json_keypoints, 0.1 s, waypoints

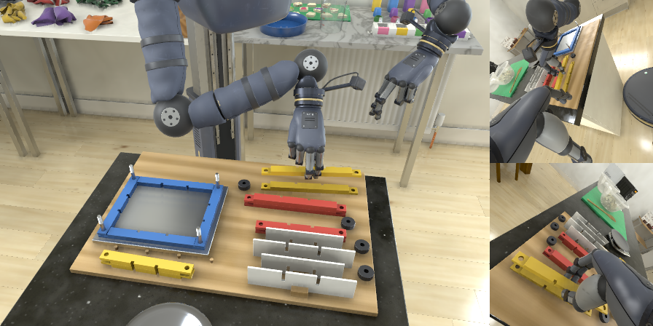R 445 -77 75, 0 1 -100, 77 -63 0, 14, tips 15 32 124, 24 61 125, 6 61 125, -9 40 58, -21 40 53. L 440 180 146, 0 0 -100, 5 100 0, 96, tips 15 12 123, 24 -105 124, 6 -106 125, -10 -40 67, -21 -39 60. Base. Camera 930 -574 635, -65 43 -62, 56 83 -2
{"right": {"points": [445.5, -77.3, 194.9, 432.2, -65.8, 75.0, 458.6, -87.5, 74.8], "thumb": [14.9, 31.9, 124.2], "index": [24.3, 60.7, 125.5], "middle": [6.1, 61.5, 125.0], "ring": [-9.5, 40.3, 58.0], "little": [-21.2, 40.1, 52.8]}, "left": {"points": [440.2, 179.9, 266.0, 443.0, 238.1, 146.1, 436.8, 122.3, 145.9], "thumb": [15.1, 12.3, 123.0], "index": [24.0, -105.5, 124.3], "middle": [6.0, -106.2, 125.3], "ring": [-10.4, -40.0, 66.6], "little": [-21.2, -38.6, 60.1]}, "base": [0.0, 0.0, 0.000]}

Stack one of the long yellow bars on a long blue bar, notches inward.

{"right": {"points": [445.0, -77.3, 197.7, 437.3, -70.3, 77.7, 452.8, -83.0, 77.7], "thumb": [18.3, 59.6, 112.9], "index": [21.6, 46.3, 119.9], "middle": [5.4, 48.6, 119.1], "ring": [-9.5, 41.1, 56.2], "little": [-21.0, 40.6, 51.6]}, "left": {"points": [439.5, 180.7, 266.5, 442.3, 238.0, 146.2, 437.0, 122.1, 146.8], "thumb": [15.1, 12.0, 123.1], "index": [23.6, -105.6, 124.3], "middle": [5.5, -106.2, 125.3], "ring": [-10.4, -40.0, 66.8], "little": [-20.8, -38.6, 59.9]}, "base": [0.0, 0.0, -0.001]}
